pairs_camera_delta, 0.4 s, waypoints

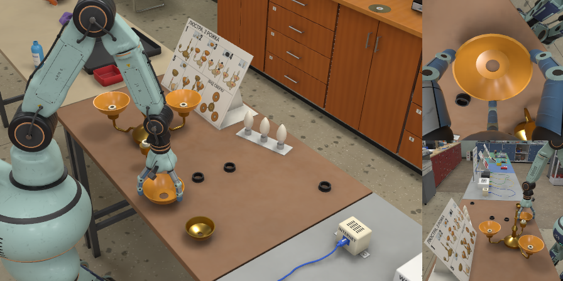R -150 146 1699, 0 81 58, -73 -40 55, 126, tips 0 -72 147, 61 35 147, -61 35 146. Base. Camera 1150, 0 -81 -58

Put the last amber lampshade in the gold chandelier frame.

position x=+0 y=-7 z=-5 grip=-18 thumb thumb_x=+0 thumb_y=+11 thumb_z=+2 index index_x=-14 index_y=-8 index_z=+2 middle middle_x=+14 middle_y=-9 middle_z=+3
